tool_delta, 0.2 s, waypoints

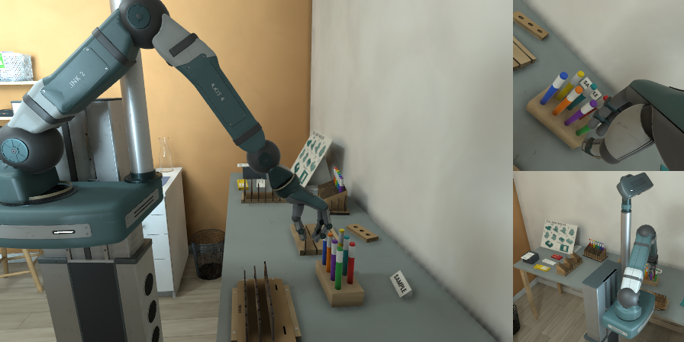R 123 355 711, 0 100 0, 99 0 10, 14, tips 15 32 124, 21 61 125, 4 61 125. Base. Camera 534, -1 26 97, 100 2 0

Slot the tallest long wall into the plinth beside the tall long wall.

R500500500500500500501t500500500i500500500m500500500 B498500500
